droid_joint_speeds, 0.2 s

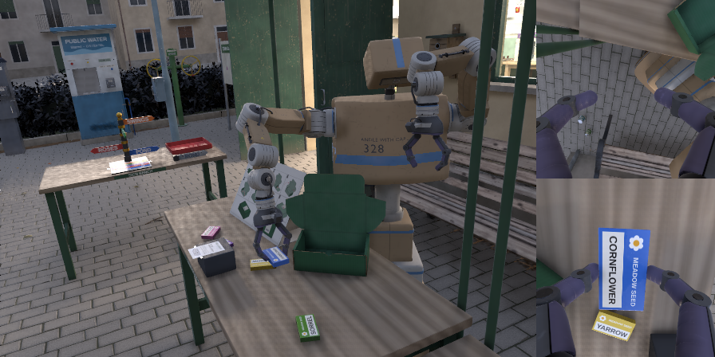R joints 115 46 -136 85 -48 16 -171, 486 -399 173, 21 12 -97, 52 -85 1, 46, tips 0 -35 146, 0 28 146. L joints 144 -7 -118 78 -67 53 -142, 396 53 413, 10 1 -99, -70 -71 -7, 59, tips 0 38 138, 0 -38 139. Torso joints 504. Base. Camera 1568 -210 800, -93 -16 -33, -14 99 -8

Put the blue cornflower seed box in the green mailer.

[0.04, 0.32, 0.44, 1.09, -0.34, -0.57, 0.18, 0.75, 0.000, 0.000, 0.000, 0.000, 0.000, 0.000, -0.01, 0.01, 0.00, 0.01, 0.00, -0.01, 0.01, 0.53, 0.000, 0.000, 0.000, 0.000, 0.000, 0.000, 0.003, 0.000, 0.000, 0.00]
